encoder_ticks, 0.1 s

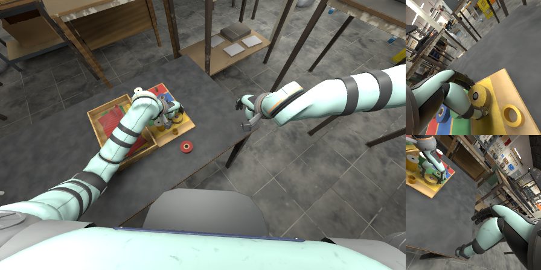R joints 92 64 -93 135 62 -75 109, 427 -115 161, 0 0 -100, 95 32 0, 65, tips 13 0 105, 18 78 106, 4 78 106. L joints 25 25 -20 107 54 -88 30, 495 142 35, 0 0 -100, -87 50 0, 45, tips 13 -9 104, 18 -67 105, 3 -66 105. Torso joints 220. Base. Camera 141 4 582, 44 3 -90, 5 -100 -1
3094,2781,986,3584,2756,1189,3293,65,13,0,105,18,78,106,4,78,106,2335,2328,1820,3264,2658,1045,2389,45,13,-9,104,18,-67,105,3,-66,105,220,0,0,2048

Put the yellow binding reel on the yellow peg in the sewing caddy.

3094,2781,986,3584,2756,1189,3293,65,13,0,105,18,78,106,4,78,106,2331,2327,1817,3257,2650,1058,2382,30,14,-27,102,17,-56,103,3,-59,103,220,0,0,2048
